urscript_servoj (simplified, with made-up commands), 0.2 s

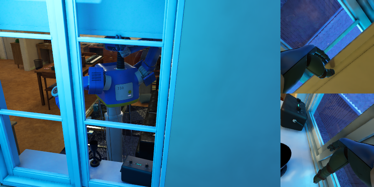R joints -50 53 10 128 37 -37 17, 288 -424 220, 0 0 -100, 100 0 0, 96, tips 15 -12 123, 21 106 124, 4 106 125. L joints 152 44 -93 111 21 -60 -54, 429 -184 1046, 36 -28 89, -70 55 46, 29, tips 15 -25 125, 21 -68 126, 4 -69 126. Torso joints 832. Camera 1534 -682 1202, -79 46 -39, 49 87 4
right: servoj([-0.8731, 0.9246, 0.1674, 2.2316, 0.6419, -0.6412, 0.3018])
right: rq_move(0)
right: set_thumb([0.015, -0.012, 0.123])
right: set_index([0.021, 0.106, 0.124])
right: set_middle([0.004, 0.106, 0.125])
left: servoj([2.6556, 0.7603, -1.6241, 1.9307, 0.3656, -1.0530, -0.9447])
left: rq_move(178)
left: set_thumb([0.015, -0.025, 0.125])
left: set_index([0.021, -0.068, 0.126])
left: set_middle([0.004, -0.069, 0.126])
set_torso([0.832])

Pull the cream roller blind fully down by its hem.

right: servoj([-0.8738, 0.9255, 0.1679, 2.2313, 0.6431, -0.6403, 0.3016])
left: servoj([2.6577, 0.7567, -1.6224, 1.9211, 0.3689, -1.0480, -0.9487])
left: rq_move(176)
left: set_thumb([0.015, -0.024, 0.125])
